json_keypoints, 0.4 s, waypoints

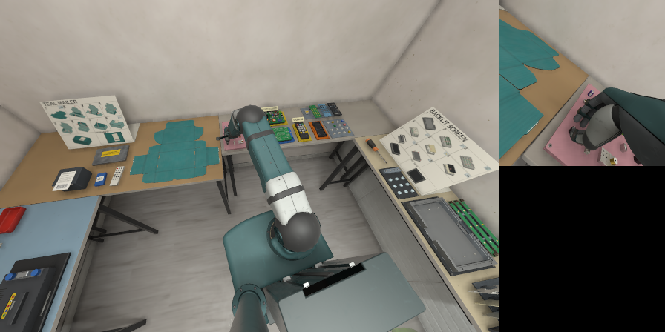R 750 49 848, 5 13 -99, 99 -14 3, 12, tips 16 33 123, 23 60 124, 6 61 124. Base. Camera 6 150 1684, 51 -18 -84, -32 -95 0
{"arm": {"points": [744.5, 32.7, 966.5, 734.1, 51.1, 847.3, 765.8, 46.7, 848.2], "thumb": [15.8, 33.5, 123.1], "index": [23.4, 60.0, 124.5], "middle": [6.1, 60.9, 124.3]}, "base": [0.0, 0.0, 0.000]}

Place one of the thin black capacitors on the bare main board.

{"arm": {"points": [744.0, 32.9, 963.1, 731.2, 51.6, 843.8, 768.3, 46.4, 844.9], "thumb": [15.3, 30.4, 124.4], "index": [23.8, 62.8, 125.3], "middle": [6.5, 63.0, 125.5]}}
